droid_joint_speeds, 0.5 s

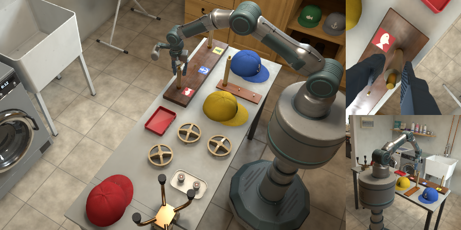R joints -14 61 68 0 51 72, 701 172 158, -1 0 -100, 84 54 -1, 34. Torso joints 323. Base. Camera -143 1102 1422, 41 -44 -80, -73 -68 0

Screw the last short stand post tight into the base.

[-0.03, -0.06, 0.13, 0.01, -0.06, -2.21, 0.62, 0.000, 0.000, 0.000, 0.000]
